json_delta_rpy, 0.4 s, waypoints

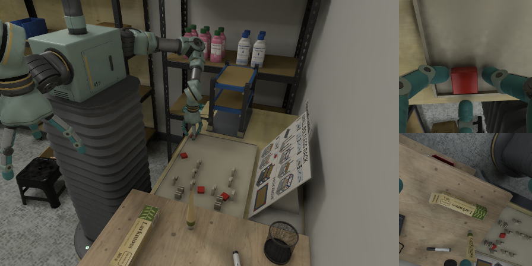R 308 -438 418, 0 0 -100, 0 100 0, 142, tips 0 -82 147, 71 41 147, -71 41 147. L 359 283 21, 0 0 -100, 53 -85 0, 44, tips 0 30 146, 26 -15 147, -26 -15 146. Base. Camera 798 -715 781, -31 77 -57, 92 39 3

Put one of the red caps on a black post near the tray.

{"right": {"position": {"x": -0.2, "y": 0.0, "z": 0.0}, "rotation": {"roll": 0.0, "pitch": -0.1, "yaw": 0.0}, "thumb": {"thumb_x": 0.0, "thumb_y": 0.1, "thumb_z": 0.0}, "middle": {"middle_x": 0.1, "middle_y": 0.0, "middle_z": 0.0}}, "left": {"position": {"x": 0.1, "y": 0.4, "z": 0.0}, "rotation": {"roll": 0.0, "pitch": -0.1, "yaw": 0.0}, "grip": 0.15, "thumb": {"thumb_x": 0.0, "thumb_y": -11.8, "thumb_z": 0.0}, "index": {"index_x": -10.0, "index_y": 6.0, "index_z": 0.0}, "middle": {"middle_x": 10.2, "middle_y": 6.1, "middle_z": 0.0}}, "base": {"forward": 0.1, "left": 0.1, "turn_left": 0.0}}
